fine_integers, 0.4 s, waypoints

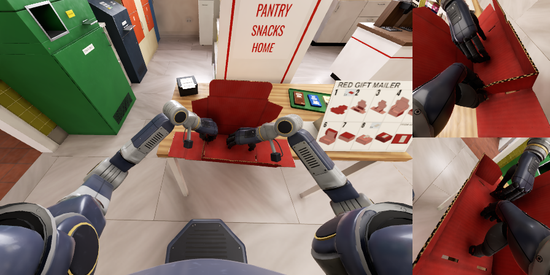R 456 -156 817, 21 -2 -98, 18 98 1, 77, tips 14 1 124, 20 94 125, 4 93 125, -13 94 122, -27 93 108. L 493 -10 834, 21 2 -98, -15 99 -1, 0, tips 14 -38 124, 20 -51 124, 4 -52 125, -12 -53 122, -26 -53 109. Base. Head 0 52. Camera 105 -1 1344, 62 0 -79, 0 -100 0
45558,-15605,81694,2639,29189,-65,7715,1377,91,12380,1961,9355,12508,399,9257,12531,-1265,9411,12168,-2715,9317,10772,49258,-1003,83390,-2291,29221,119,0,1385,-3779,12417,2014,-5099,12374,362,-5151,12472,-1240,-5316,12158,-2626,-5257,10882,0,0,0,-15,9080

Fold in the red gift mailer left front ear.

45650,-15606,80842,2614,29241,-301,7594,1503,186,12429,2070,9208,12590,401,9278,12531,-1263,9427,12165,-2822,9486,10705,49385,-944,80861,-2363,29318,185,0,1601,-5060,11991,2002,-4742,12298,449,-4613,12293,-1233,-5165,12081,-2757,-5077,10908,16,-5,0,-41,9055
